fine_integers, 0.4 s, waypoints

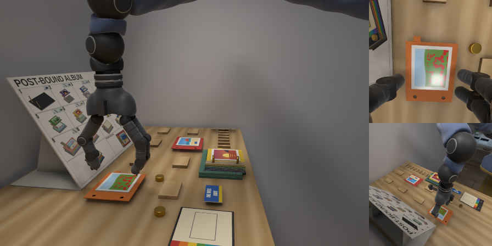R 755 -46 68, -1 -1 -100, -94 -34 1, 83, tips 0 -53 176, 15 52 178, -15 52 179. Base. Camera 347 365 295, 46 -85 -23, -88 -48 -1
75481,-4616,6766,25628,-17960,-115,8285,0,-5339,17647,1517,5219,17835,-1517,5172,17857,0,0,0

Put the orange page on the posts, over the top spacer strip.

75169,-4487,3104,25736,-17985,-31,8314,0,-5305,17648,1517,5212,17843,-1517,5121,17857,3,5,2
